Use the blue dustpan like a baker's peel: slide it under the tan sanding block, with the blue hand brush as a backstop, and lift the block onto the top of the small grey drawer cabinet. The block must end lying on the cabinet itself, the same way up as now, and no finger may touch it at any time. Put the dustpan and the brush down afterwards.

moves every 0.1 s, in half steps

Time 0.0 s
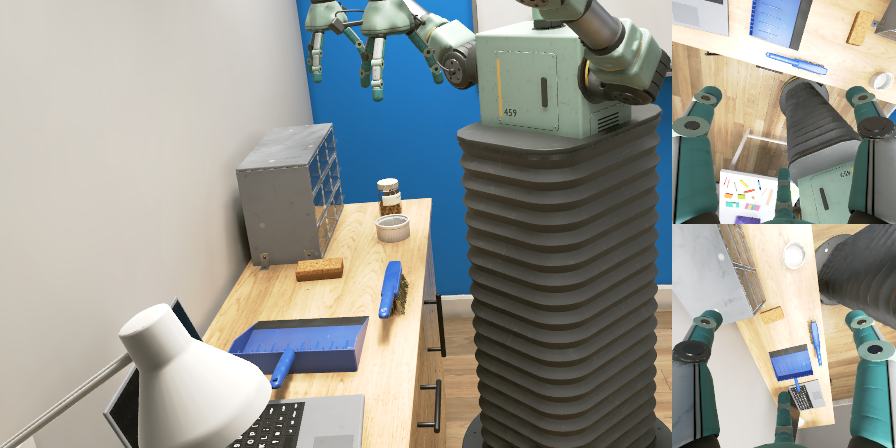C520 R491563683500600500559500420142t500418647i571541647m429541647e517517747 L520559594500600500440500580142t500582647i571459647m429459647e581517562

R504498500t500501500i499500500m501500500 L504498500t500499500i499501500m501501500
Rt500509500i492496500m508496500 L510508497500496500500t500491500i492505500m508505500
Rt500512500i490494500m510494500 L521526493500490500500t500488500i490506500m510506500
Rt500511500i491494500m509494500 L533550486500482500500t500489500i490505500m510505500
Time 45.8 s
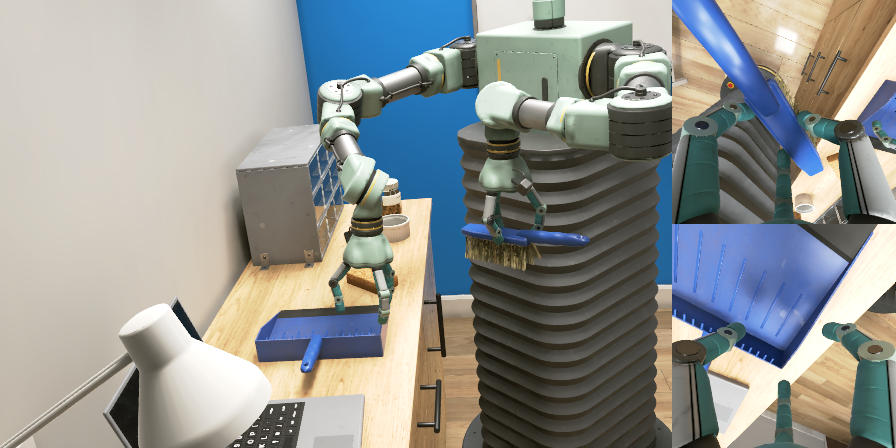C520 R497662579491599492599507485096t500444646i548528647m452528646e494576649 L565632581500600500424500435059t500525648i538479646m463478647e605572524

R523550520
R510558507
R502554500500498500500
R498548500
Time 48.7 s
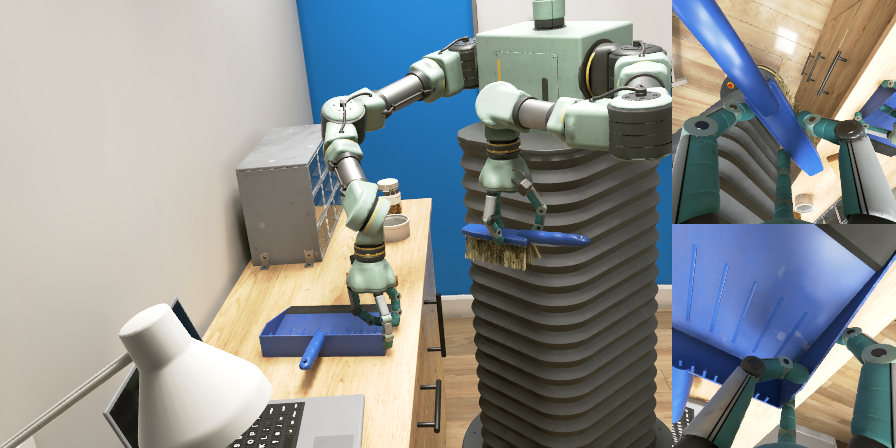C520 R496675582492599493597506477078t500520621i549536646m451537646e495586649 L565632581500600500424500435059t500525648i538479646m463478647e605572524

R452496529500542502500
R450496530500544502500
R448498530500546502500
R450498530500546502500
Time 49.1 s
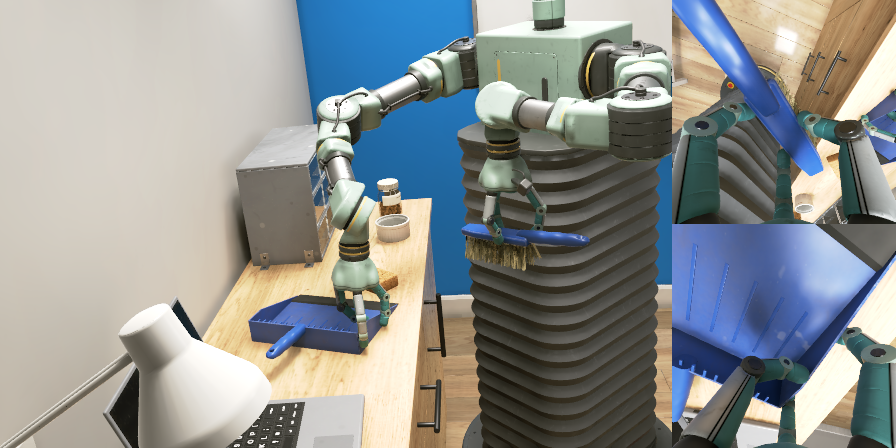C520 R488675586491599495589506454078t500520622i549536646m451537646e493586653 L565632581500600500424500435059t500525648i538479646m463478647e605572524

R450498530500546502500
R450498530502546502500
R450496528502546502500
R454496527502544502500
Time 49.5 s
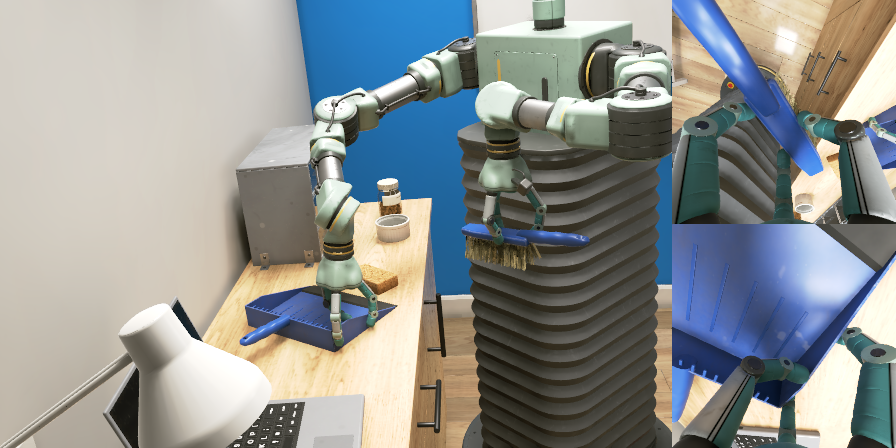C520 R480675591490599498574506433078t500520622i549536646m451537646e491586656 L565632581500600500424500435059t500525648i538479646m463478647e605572524

R458496525502538502500
R466498522500530502500
hold
R491496509500510502500
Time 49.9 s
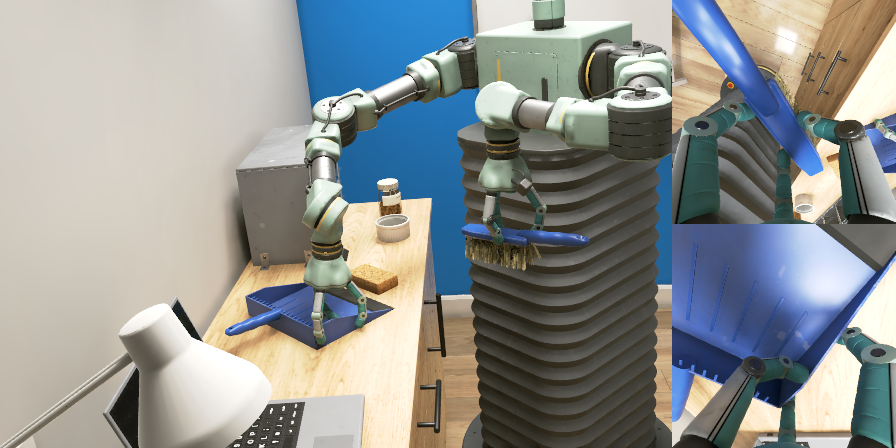C520 R475675593489599499563506423078t500520622i549536646m451537646e490587658 L565632581500600500424500435059t500525648i538479646m463478647e605572524

R498496504
hold
hold
hold
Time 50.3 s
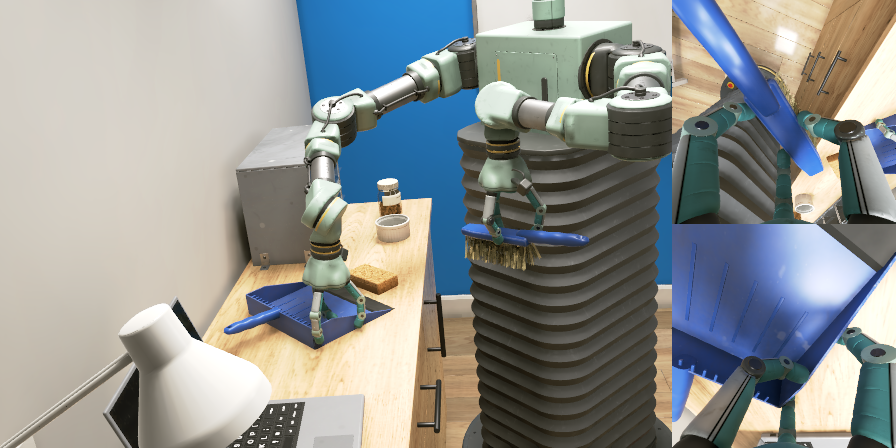C520 R474675594489599499562506422078t500520622i549536646m451536646e490587658 L565632581500600500424500435059t500525648i538479646m463478647e605572524

hold
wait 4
Rt500504496i499496501m501496501
Rt500501499i500501500m500501500
Rt500499501i501501500m499501500
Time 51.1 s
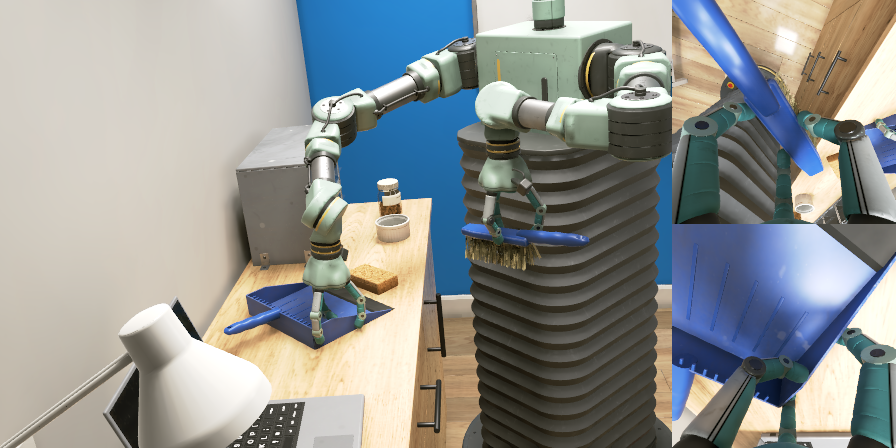C520 R474675594489599499562506422079t500520622i548538646m452538646e490587658 L565632581500600500424500435059t500525648i538479646m463478647e605572524

Rt500497500i503501500m497501500
Rt500496500i504501500m496501500
Rt500485509i509501500m491502500
Rt500461520i516503500m485503500
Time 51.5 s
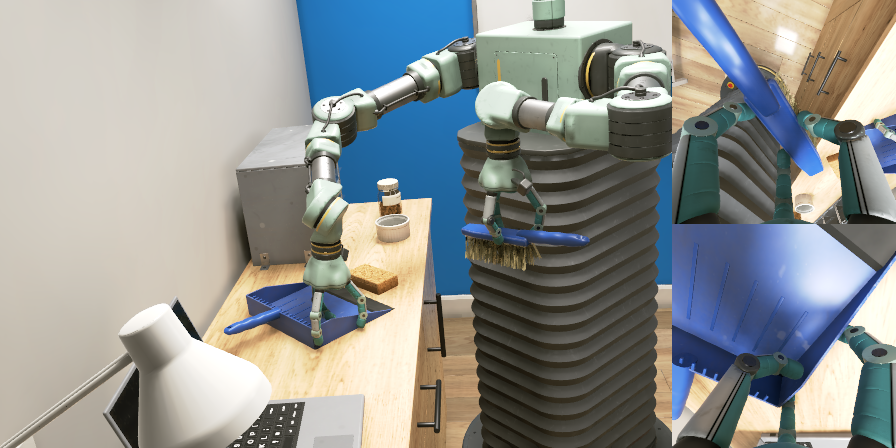C520 R474675593489599500562507422080t500510628i555539647m445539647e490587658 L565632581500600500424500435059t500525648i538479646m463478647e605572524

R502496502t500446521i517504500m482504500
Rt500446514i513502500m487502500
R504492502i505499500m495499500
R504484502t500480501i499497500m502497500
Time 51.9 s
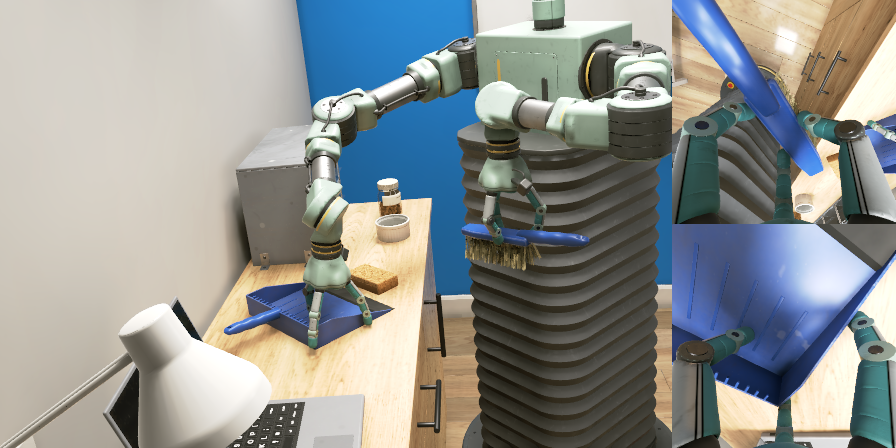C520 R474675593489599500562507422125t500451647i570541647m430541647e490587658 L565632581500600500424500435059t500525648i538479646m463478647e605572524

R502472502t500491499i496497500m505496500
R502456502t500495500i495497500m505496500
R500440504t500497500i495497500m505497500
R493428508500496498500i494497500m505497500
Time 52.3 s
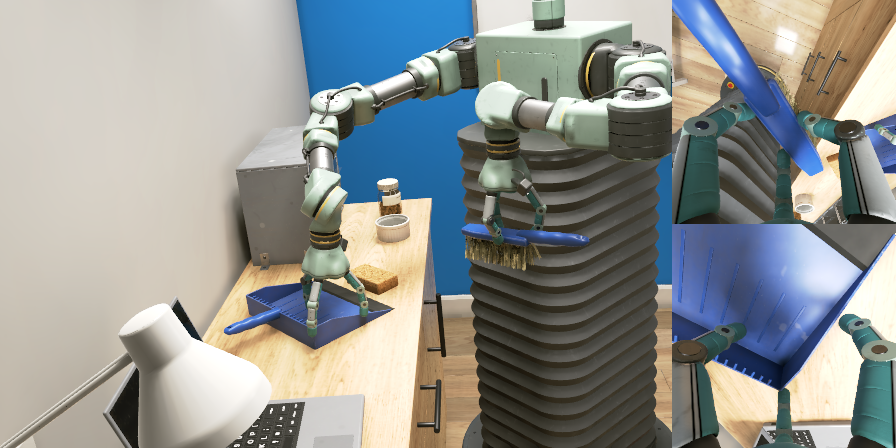C520 R474669593489599500562507422120t500445647i565537647m436537647e489583659 L565632581500600500424500435059t500525648i538479646m463478647e605572524

R483422513498490496500i494496500m506497500
R464424522496478494500i494496500m506497500
R446430530497468492500i494497500m506497500
R423442543495456490500i494497500m506496500
